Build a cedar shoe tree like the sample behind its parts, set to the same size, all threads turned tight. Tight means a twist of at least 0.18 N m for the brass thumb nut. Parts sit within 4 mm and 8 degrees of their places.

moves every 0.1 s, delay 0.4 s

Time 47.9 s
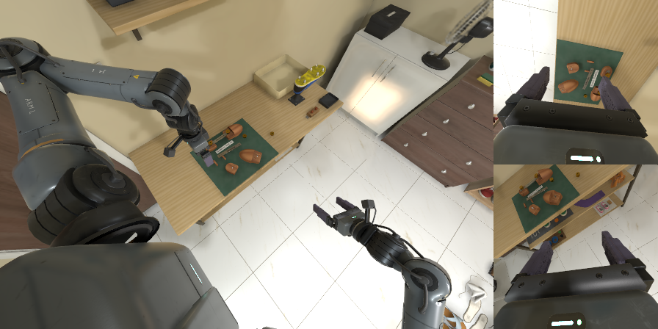C566 R576658281471568567595512529094e579624165 L457641325500600500436500577094e387558331

hold
B501499502
B504497508
B508494515
B513490523
B517487530
B520485537
B524483544
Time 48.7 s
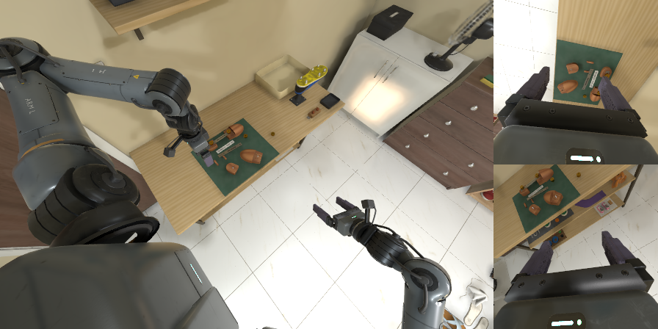C566 R576658282470568567595512530094e579624165 L457641325500600500435500576094e387558331

B527480550
B531478556
B534476561
B537475565
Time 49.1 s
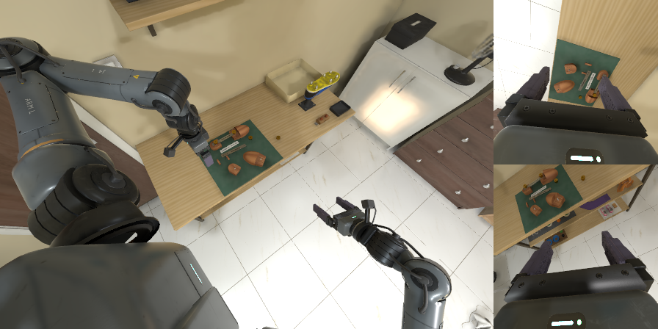C565 R578658284469568567594512531094e581624166 L458641325500600500434500575094e388558330

B539473570
B541472574
B542471577
B544470578
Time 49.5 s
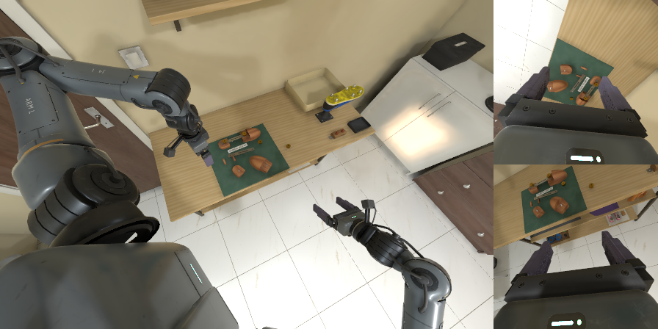C566 R573658279469568566594512532094e575624159 L453641319500600500434500575094e383558325

B545469580
B545469581
B545469581
B545470580
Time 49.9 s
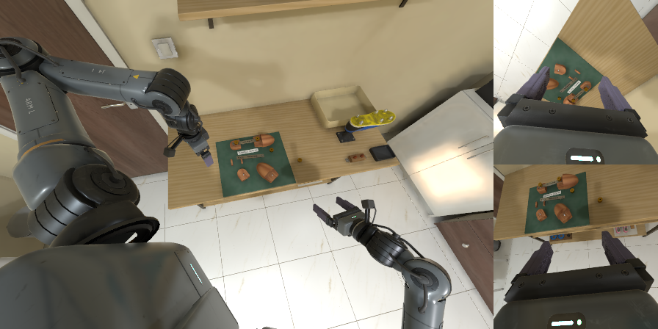C566 R578660285469568566594512532094e580626165 L458643325500600500434500575094e389559332

B545470579
B543471577
B541472575
B539473571
